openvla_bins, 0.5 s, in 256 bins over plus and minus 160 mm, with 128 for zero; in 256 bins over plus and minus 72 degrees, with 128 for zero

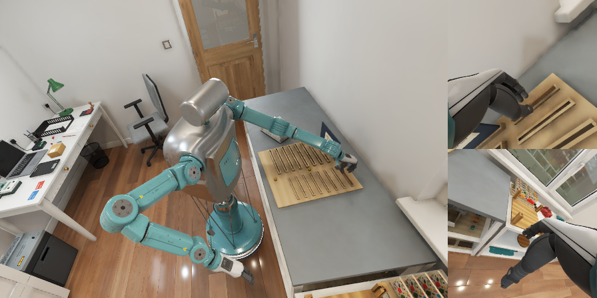R 50 480 831, 20 71 68, 91 13 -40, 96, tips 15 -12 123, 21 106 124, 4 106 125. L 668 119 1179, 20 71 68, -97 24 4, 18, tips 15 -30 125, 21 -63 125, 4 -63 125. Base. Camera 1076, -20 -71 -68

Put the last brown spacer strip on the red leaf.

128 128 128 128 128 128 255 128 128 128 128 128 128 128 128 128 131 140 140 128 128 128 1 128 119 128 128 134 128 128 135 128 128 128 128
